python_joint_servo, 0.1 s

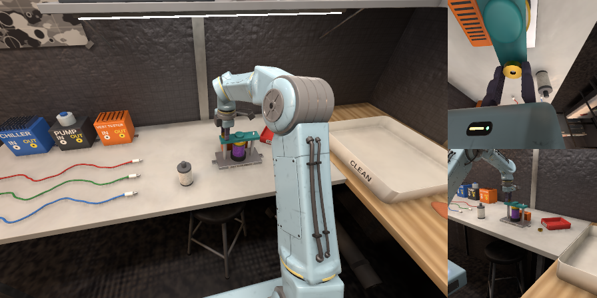R joints 9 32 19 81 -34 81 -110, 617 27 985, 0 0 -100, -99 -14 0, 29. Torso joints 427. Base. Head -12 40. Camera 23 166 1425, 75 -16 -64, -21 -98 0
arm.servo_j([0.160, 0.564, 0.333, 1.417, -0.590, 1.412, -1.920])
arm.gripper.move(0.029)
torso.move(0.427)
base.move(0.000, 0.000, 0.000)
head.move(-0.215, 0.692)

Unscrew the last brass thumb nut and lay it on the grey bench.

arm.servo_j([0.227, 0.578, 0.428, 1.412, -0.651, 1.418, -2.334])
arm.gripper.move(0.000)
head.move(-0.216, 0.692)
